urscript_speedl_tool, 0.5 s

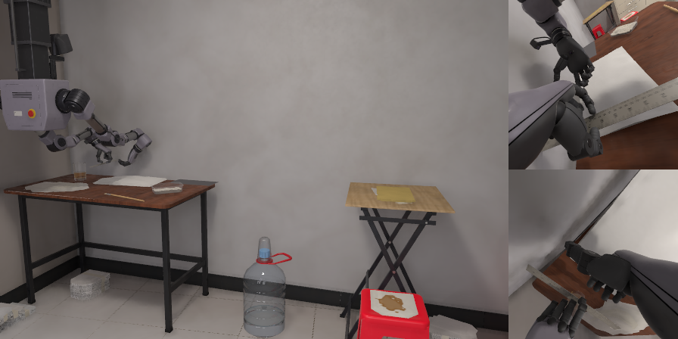R -895 388 2751, -98 10 15, 10 100 -1, 0, tips 94 65 76, 22 63 125, 5 64 125, -11 52 114, -29 53 105. L -1003 421 2755, -2 100 -4, -100 -1 4, 13, tips 14 -26 108, 22 -64 109, 5 -45 63, -12 -42 56, -28 -40 51. Base. Camera 1279, 0 17 99, 100 0 0

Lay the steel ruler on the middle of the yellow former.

speedl(in_tool([-0.072, 0.031, 0.066, 0.04, -0.15, -0.01]), a=5) # right
rq_move(191) # right
set_thumb([-0.147, -0.058, 0.073]) # right
set_index([0.000, 0.000, 0.000]) # right
set_middle([0.000, 0.000, 0.000]) # right
set_ring([-0.001, -0.005, -0.062]) # right
set_little([0.002, -0.011, -0.065]) # right
speedl(in_tool([0.000, 0.000, 0.000, 0.00, 0.00, 0.00]), a=5) # left
rq_move(255) # left
set_thumb([0.000, 0.000, 0.000]) # left
set_index([0.000, 0.000, 0.000]) # left
set_middle([0.000, 0.000, 0.000]) # left
set_ring([0.000, 0.000, 0.000]) # left
set_little([0.000, 0.000, 0.000]) # left
set_base([0.000, 0.000, 0.000])
